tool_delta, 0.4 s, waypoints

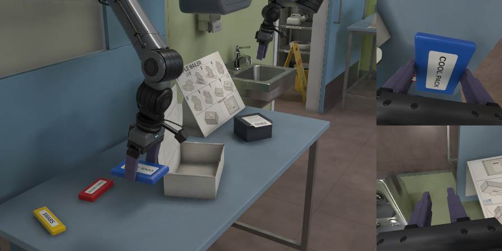R 344 491 2129, -16 98 9, -48 0 -88, 32. L -134 525 1033, -23 97 13, -48 0 -88, 85. Base. Camera 1574, -1 37 93, 100 2 0

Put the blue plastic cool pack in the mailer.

R500500500 L513493492499500497495 B500500500
